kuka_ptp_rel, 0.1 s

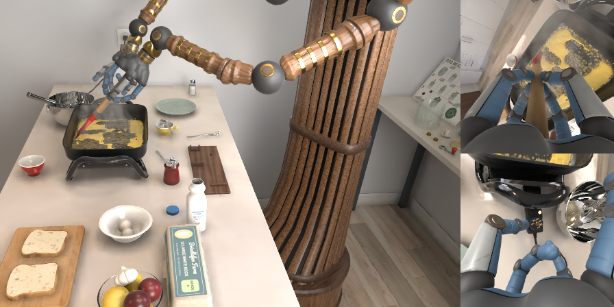R joints 87 101 -132 98 109 -19 72, 577 -684 137, 46 10 -88, 20 -98 0, 55, tips 0 -37 179, 141 0 160, 0 38 178, 26 0 113. L joints -21 58 -57 66 21 -71 125, 748 -417 238, 54 -35 -76, -61 -79 -7, 20, tips 0 20 178, 21 1 179, 1 -20 178, -19 0 178. Torso joints 545. Base. Camera 1450 920 844, -62 -61 -49, -73 68 8

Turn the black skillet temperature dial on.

R: PTP_REL {A1 0.05, A2 -0.09, A3 0.07, A4 -0.08, A5 0.06, A6 -0.08, A7 -0.14}
R: GRIP(55.1)
L: PTP_REL {A1 0.34, A2 -0.33, A3 0.06, A4 1.20, A5 0.34, A6 -1.47, A7 -0.17}
L: GRIP(5.3)
